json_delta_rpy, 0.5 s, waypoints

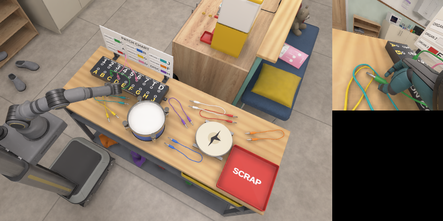R 464 -178 23, -24 24 -94, 71 70 0, 13, tips 13 21 105, 13 58 105, 5 37 62. Base. Camera -11 -874 1259, 39 22 -89, 48 -88 0

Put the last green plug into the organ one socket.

{"arm": {"position": {"x": -0.3, "y": 0.3, "z": -7.8}, "rotation": {"roll": 0.0, "pitch": 0.1, "yaw": 0.1}, "grip": 0.11, "thumb": {"thumb_x": 0.0, "thumb_y": 4.0, "thumb_z": 0.0}, "index": {"index_x": -0.5, "index_y": -3.0, "index_z": 0.0}, "middle": {"middle_x": 0.0, "middle_y": 0.2, "middle_z": -0.4}}, "base": {"forward": 0.1, "left": 0.1, "turn_left": 0.0}}
